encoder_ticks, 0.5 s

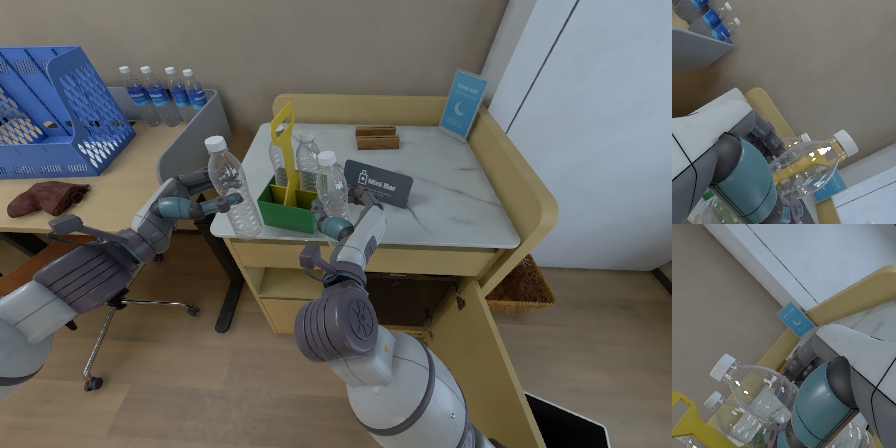R joints 35 12 -49 140 -51 -80 123, 578 23 1056, 85 49 -19, 51 -86 7, 47, tips 21 22 153, 29 89 154, 6 88 154. L joints 3 63 5 137 8 -11 144, 575 227 1080, 38 -92 1, -92 -38 6, 47, tips 21 -23 153, 29 -91 154, 6 -90 154. Torso joints 449. Base. Head 3 49. Camera 210 3 1402, 66 3 -75, 5 -100 0
2443,2188,1491,3638,1469,1133,3451,47,21,22,153,29,89,154,6,88,154,2085,2767,2110,3609,2142,1925,3683,47,21,-23,153,29,-91,154,6,-90,154,449,0,0,2048,2082,2602

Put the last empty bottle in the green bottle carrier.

2556,2180,1495,3596,1556,1212,3555,32,23,40,150,30,77,152,6,83,152,2324,2737,1971,3567,2134,1834,3675,32,23,-40,150,30,-80,152,6,-83,153,449,0,0,2048,2082,2601
